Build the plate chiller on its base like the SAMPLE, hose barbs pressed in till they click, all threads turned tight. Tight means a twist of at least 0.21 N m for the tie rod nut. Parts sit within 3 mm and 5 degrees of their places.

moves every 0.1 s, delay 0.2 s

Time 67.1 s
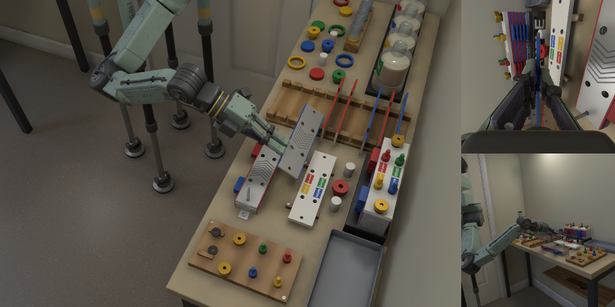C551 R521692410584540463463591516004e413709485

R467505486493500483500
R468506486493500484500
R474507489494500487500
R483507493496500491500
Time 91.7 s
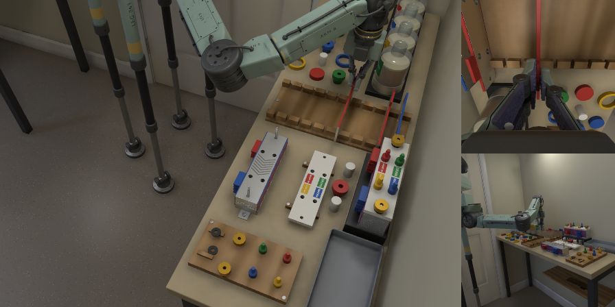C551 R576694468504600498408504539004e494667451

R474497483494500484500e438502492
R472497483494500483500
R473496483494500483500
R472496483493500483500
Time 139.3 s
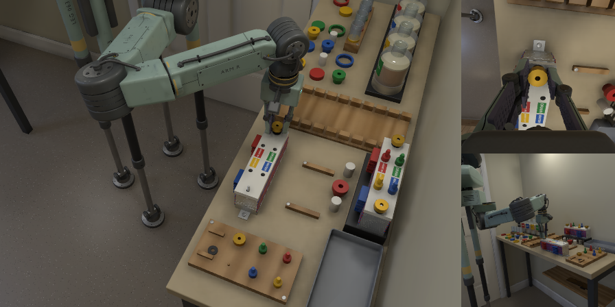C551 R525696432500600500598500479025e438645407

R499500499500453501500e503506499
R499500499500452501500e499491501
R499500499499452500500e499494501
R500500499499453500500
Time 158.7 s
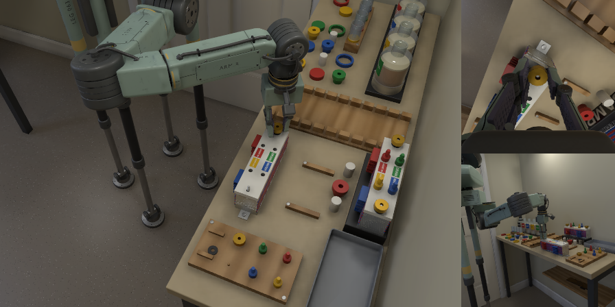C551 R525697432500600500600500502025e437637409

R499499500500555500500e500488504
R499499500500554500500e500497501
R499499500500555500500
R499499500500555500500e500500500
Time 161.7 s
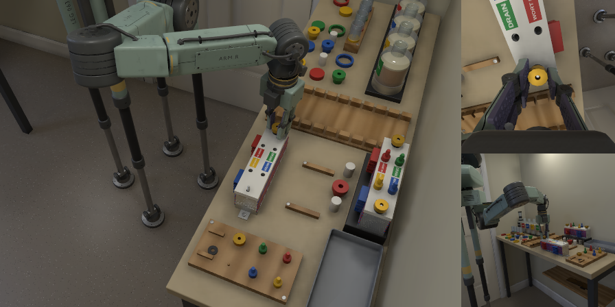C551 R525697431500600500420500560025e437628412

R500497500500446500500e501517495
R500497500500445500500
R500497501500445500500e502516496
R500501501500445501500
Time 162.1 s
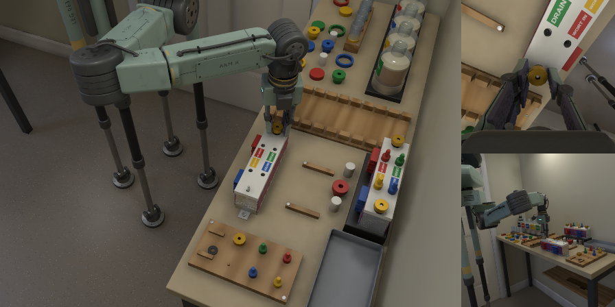C551 R525696431500600499402500482031e437636409

R500501500500445501500e503516496
R500501500500446500500
R500501500500444500500e502516497
R500500500500445501500
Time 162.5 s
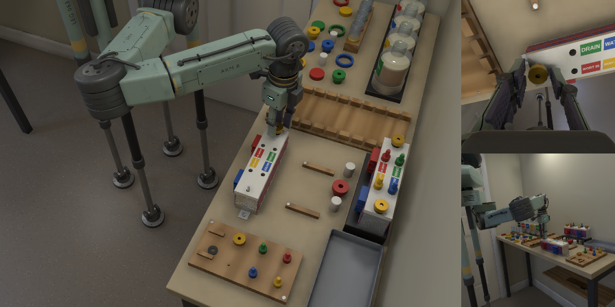C551 R525696431500600500447500415035e438643407

R500500500500445501500e504510498
R500500500500445500500e499495501
R499500500500445500500e498495501
R499500501500445500500
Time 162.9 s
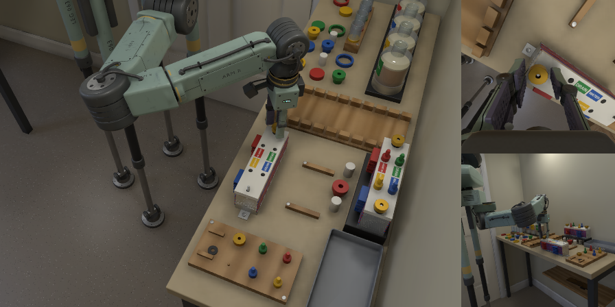C551 R525696431500600500528500404035e439650406

R501500501500445500500e501499500
R501500500500446500500e499492501
R499500500500445500500e499501500
R500500500500446500500e500506499
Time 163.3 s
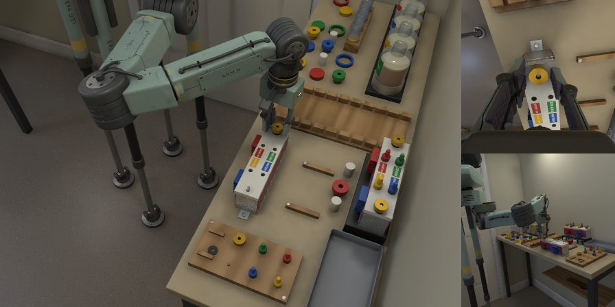C551 R525696431500600500590500457035e439649406

R500500499500446500500e499495501
R500500500500445500500e501496501
R500500500500445500500
R500500500500444500500e499499500
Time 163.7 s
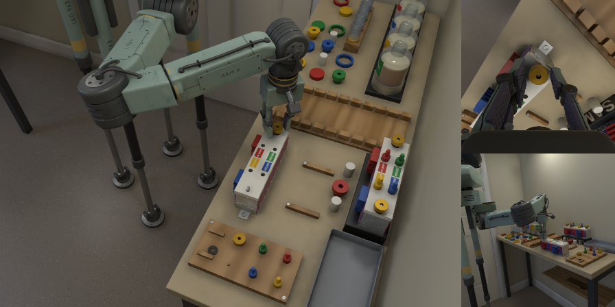C551 R524696431500600500593500537035e439648406

R500500500500446500500e498492501
R500499500500445500500
R500500500500453500465e503509499
R500501500500491500500
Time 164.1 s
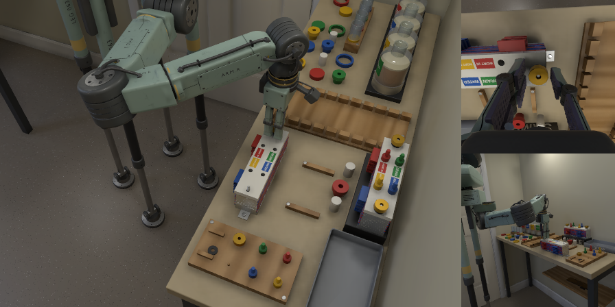C551 R524696432500600500534500594035e439648406

R500500500500532500500
R500500500500550500500e497487502
R500500500500554500500
R500500500500554500500e497483503
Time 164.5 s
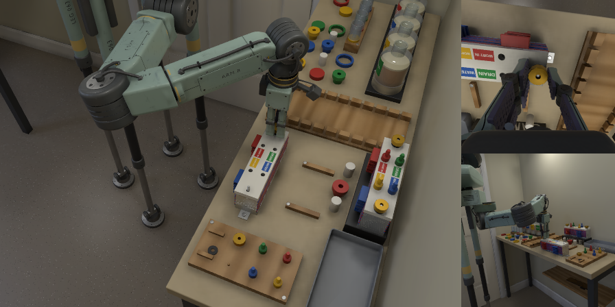C551 R525696431500600500538500592026e439650406

R500500500500555500500
R499499500500554500500e498483504
R499499500500554500500
R499499500500553500500e497482505
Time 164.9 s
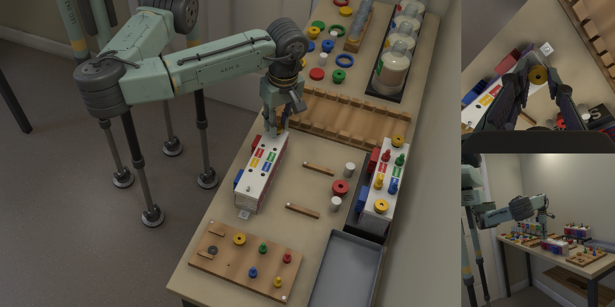C551 R525696432500600500594500534025e438643407

R499499500500554500500
R499499500500554500500e499481506
R499499500500553500500e499478507
R499499500500553500500
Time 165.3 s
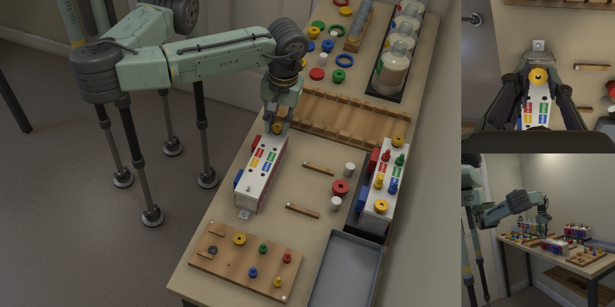C551 R525696432500600500589500455025e437635409

R499499500500555500500e499498501
R499499500500555500500
R499499500500555500500e500504499
R499499500500553500500
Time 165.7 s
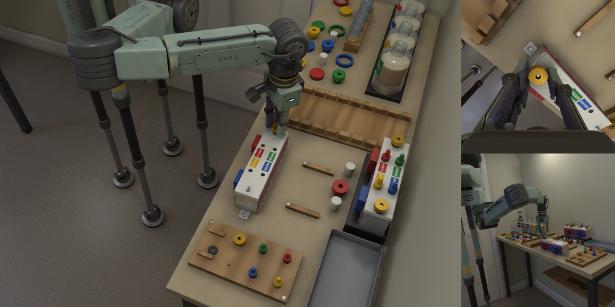C551 R525696431500600500528500404025e437629411

R499499500500555500500e499503499
R499499500500554500500e499503499
R499499500500555500500
R499499500500553500500e499499500
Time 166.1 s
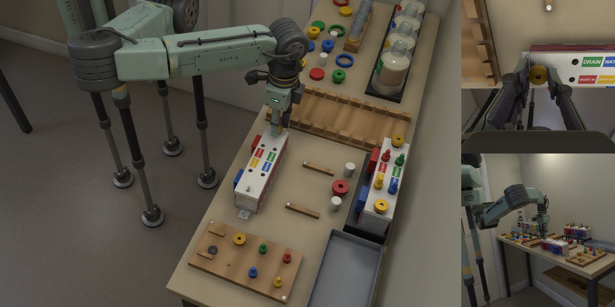C551 R525696431500600500450500414025e437630411

R499499500500555500500
R499499500500555500500e499501500
R499499501500554500500e499504499
R499499501500546500500
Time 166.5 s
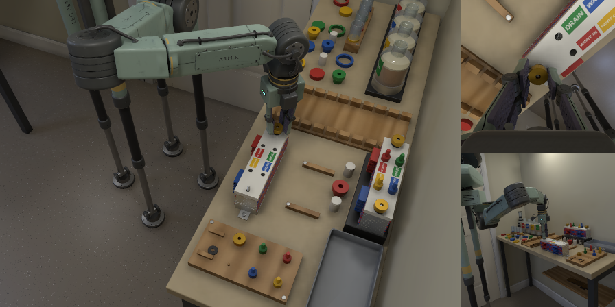C551 R525696431500600500403500476025e437629411

R499499501500538500500
R499499500500534500500e499504499
R499499500500531500500
R499499500500519500500
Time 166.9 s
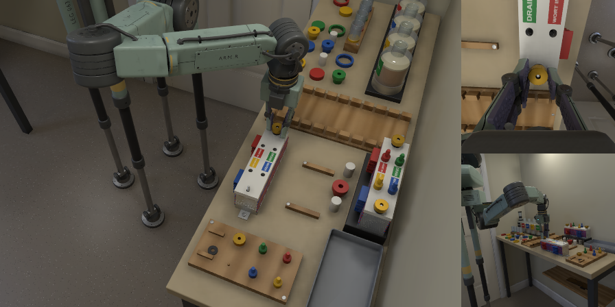C551 R525696431500600500409500541025e437628412

R499499501500507500500
R500499501
hold
R500499501500500500512
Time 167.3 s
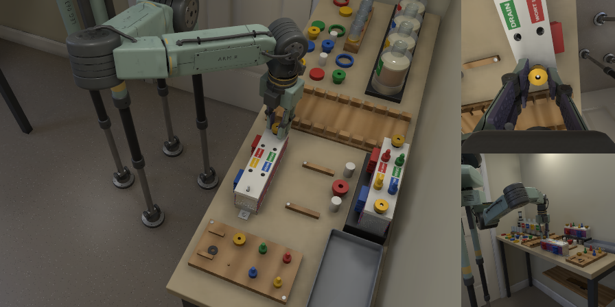C551 R524696431500600500420500560025e436629411

hold
hold
hold
R500498500
R500490500
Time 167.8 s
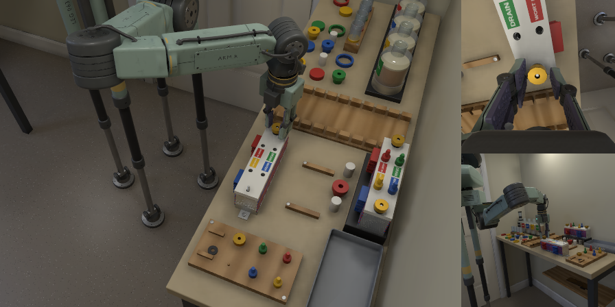C551 R524696432500600499420500560037e437629412

R499482497500500500496
R493486484500499500500
R486495468500497500500
R482502457501496500500
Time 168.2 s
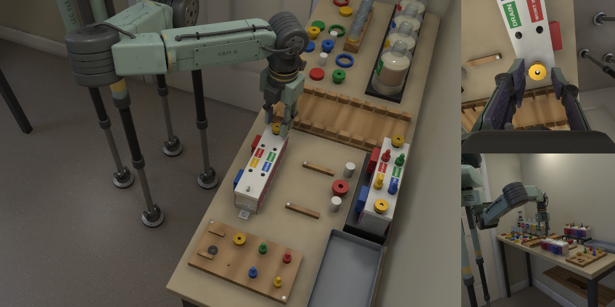C551 R524692431500600500420500560037e436628412

R480504451500496500500
R479504449500496500500
R478504448500496501500e483510504
R479504449499496501500e486507504
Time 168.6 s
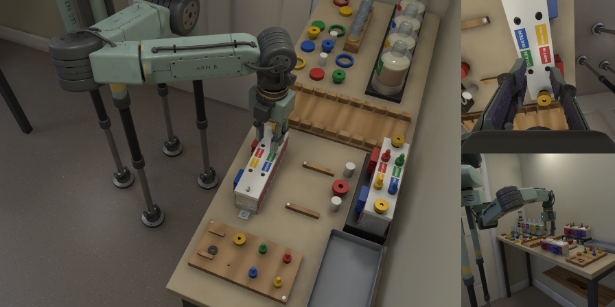C551 R517691414501600500417500556033e426633414

R479504450499495500500e490507503
R477507451499493500500e491510502
R475510453499491500500e490512502
R473515455499491500500e492514501
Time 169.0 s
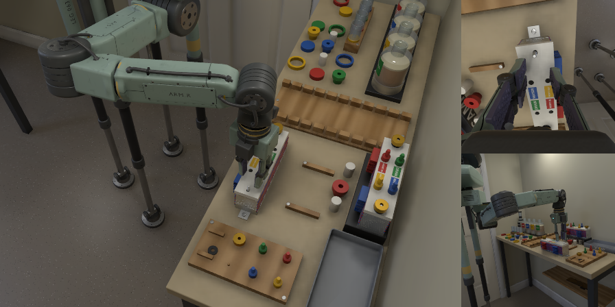C551 R507693391500600501414500550033e420637415

R473519458499493500500e493513501
R472522458499494500500e495514500
R476521462499494500500e498513499
R484520474499496500500
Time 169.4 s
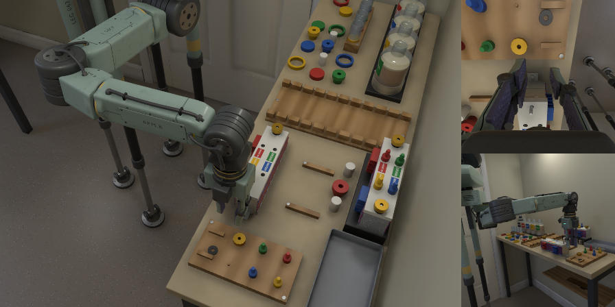C551 R495700372500600501408500539033e416643416

R492517487499497500500
R497510495
hold
hold
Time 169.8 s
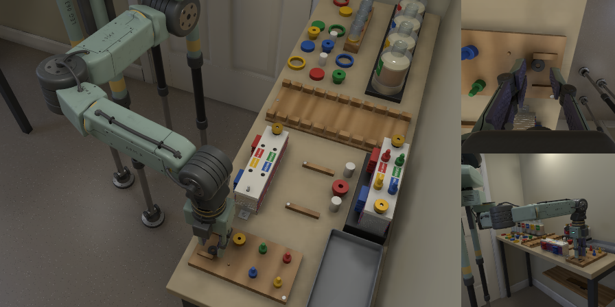C551 R487708360501600501406500533033e416649416

hold
hold
hold
R501501500
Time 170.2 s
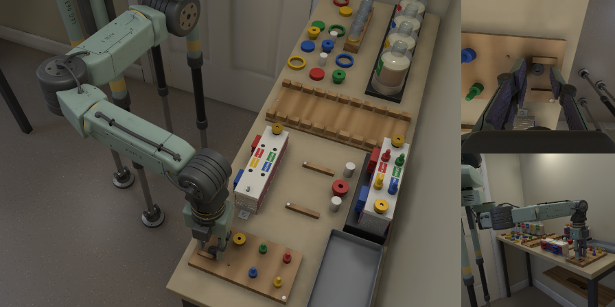C551 R487709360500600500406500533033e416649416

R501502500
hold
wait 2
R500505500
R500510500
